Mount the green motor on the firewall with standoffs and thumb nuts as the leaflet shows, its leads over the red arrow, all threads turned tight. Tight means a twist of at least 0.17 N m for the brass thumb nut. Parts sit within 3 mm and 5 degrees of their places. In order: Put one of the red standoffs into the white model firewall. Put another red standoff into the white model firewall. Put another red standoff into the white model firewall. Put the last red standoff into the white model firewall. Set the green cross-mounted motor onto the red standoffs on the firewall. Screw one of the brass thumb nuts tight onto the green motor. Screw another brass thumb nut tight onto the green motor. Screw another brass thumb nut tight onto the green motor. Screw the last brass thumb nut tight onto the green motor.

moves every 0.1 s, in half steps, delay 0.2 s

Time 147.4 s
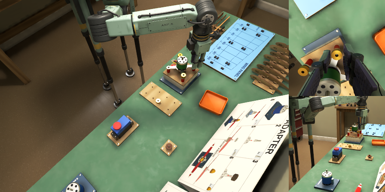C558 R546670399500600500531500405025e456619402

R499484432500428500500e510526487
R474498425500414500500e488532483
R447502432498412500507e462530487
R426504443498412500500e442530489
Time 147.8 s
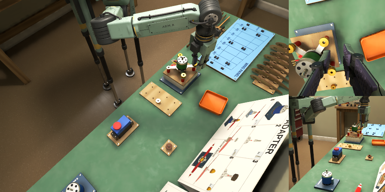C558 R547663391500600501559500419025e459621401

R417504448498412500500e434532491
R417506454500414500500e433530495
R416508457500412500500e436522500
R413506455500410502500e433506511
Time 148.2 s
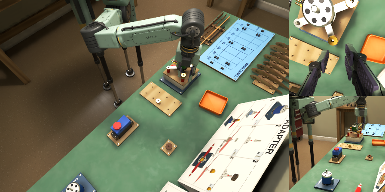C558 R530664377500600500597500478032e448627398

R416506457500412502500e439506512
R422514460500410500500e440500516
R435526464500412500500e449508513
R454546474498412500500e462526503
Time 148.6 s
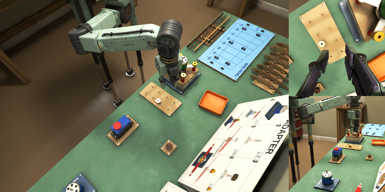C558 R512665368500600501591500540032e434630400

R474564485498414502500e474522501
R489566495500428502500e480516503
R496552499500448500500e490518499
R500530500500470500500
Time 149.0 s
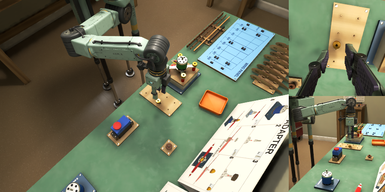C558 R504676364500600500551500586032e425634402

hold
hold
R500500500
R500504500
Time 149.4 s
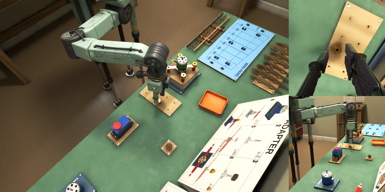C558 R504681364499600500534500594032e424637401

R500520500
R500534502
R500538500500500498500
R500528500500500498483
